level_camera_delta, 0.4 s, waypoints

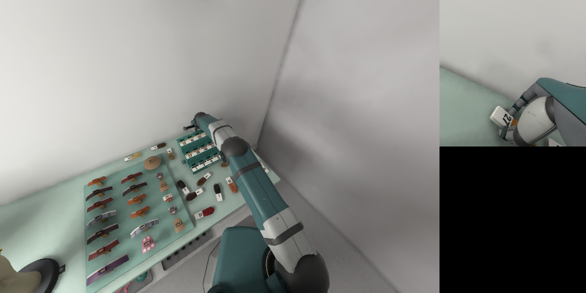R -169 698 700, -13 99 -4, -27 0 96, 10, tips 15 29 124, 15 65 125, 7 43 72. Base. Head 13 50. Camera 715, 0 77 64, 100 0 0

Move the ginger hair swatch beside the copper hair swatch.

R500451499500500500497t500502499i500498500m500500500 B500500500
